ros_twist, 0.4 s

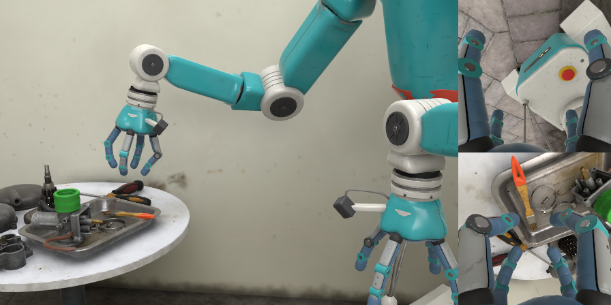R 403 -602 127, 20 -11 -97, 68 -70 22, 50, tips 0 -32 123, 32 0 123, 0 31 123, -31 0 123. L 288 -40 67, 0 1 -100, 0 -100 -1, 126, tips 0 73 123, 73 0 123, 0 -73 123, -73 0 123. Camera 831 262 396, -60 -76 -25, -78 62 0

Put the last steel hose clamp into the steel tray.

right_twist: {linear: {x: -0.025, y: 0.028, z: 0.019}, angular: {x: 0.00, y: 0.00, z: 0.00}}
right_gripper: {position: 0.050}
right_thumb: {thumb_x: 0.000, thumb_y: 0.000, thumb_z: 0.000}
right_index: {index_x: 0.000, index_y: 0.000, index_z: 0.000}
right_middle: {middle_x: 0.000, middle_y: 0.000, middle_z: 0.000}
right_ring: {ring_x: 0.000, ring_y: 0.000, ring_z: 0.000}
left_twist: {linear: {x: 0.000, y: 0.000, z: 0.000}, angular: {x: 0.00, y: 0.00, z: 0.00}}
left_gripper: {position: 0.126}
left_thumb: {thumb_x: 0.000, thumb_y: 0.000, thumb_z: 0.000}
left_index: {index_x: 0.000, index_y: 0.000, index_z: 0.000}
left_middle: {middle_x: 0.000, middle_y: 0.000, middle_z: 0.000}
left_ring: {ring_x: 0.000, ring_y: 0.000, ring_z: 0.000}
